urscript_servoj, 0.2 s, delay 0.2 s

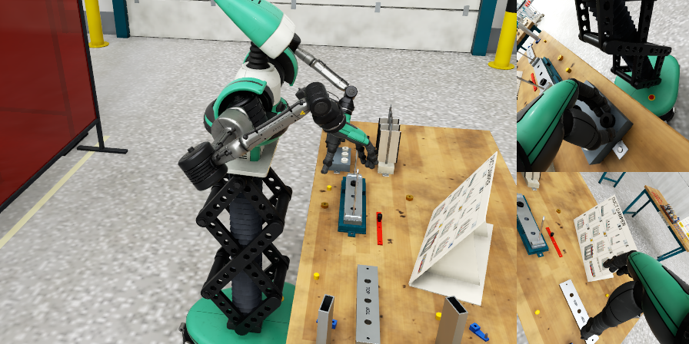R joints 119 106 -81 113 113 -92 -22, 312 -429 382, -2 -1 -100, 82 57 -2, 96, tips 15 -12 123, 21 106 124, 4 106 125, -13 107 122, -28 104 102. L joints 30 95 -60 109 124 -66 -111, 258 364 46, -1 0 -100, 32 95 0, 25, tips 15 -26 125, 24 -65 126, 6 -66 125, -10 -40 66, -21 -39 59. Torso joints 345. Base. Camera 310 -1621 1012, -16 86 -49, 98 18 0
servoj([2.0715, 1.8537, -1.4088, 1.9679, 1.9718, -1.6052, -0.3757]) # right
rq_move(0) # right
set_thumb([0.015, -0.012, 0.123]) # right
set_index([0.021, 0.106, 0.124]) # right
set_middle([0.004, 0.106, 0.125]) # right
set_ring([-0.013, 0.107, 0.122]) # right
set_little([-0.028, 0.104, 0.102]) # right
servoj([0.5280, 1.6576, -1.0465, 1.9106, 2.1667, -1.1604, -1.9300]) # left
rq_move(189) # left
set_thumb([0.015, -0.026, 0.125]) # left
set_index([0.024, -0.065, 0.126]) # left
set_middle([0.006, -0.066, 0.125]) # left
set_ring([-0.010, -0.040, 0.066]) # left
set_little([-0.021, -0.039, 0.059]) # left
set_torso([0.345])
set_base([0.000, 0.000, 0.0000])

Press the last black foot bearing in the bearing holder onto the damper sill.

servoj([2.0716, 1.8530, -1.4085, 1.9681, 1.9718, -1.6052, -0.3748]) # right
servoj([0.5273, 1.6547, -1.0477, 1.9075, 2.1688, -1.1616, -1.9330]) # left
rq_move(242) # left
set_thumb([0.015, -0.032, 0.124]) # left
set_index([0.023, -0.062, 0.125]) # left
set_middle([0.006, -0.062, 0.125]) # left
set_little([-0.021, -0.040, 0.059]) # left
set_base([0.000, 0.000, 0.0001])
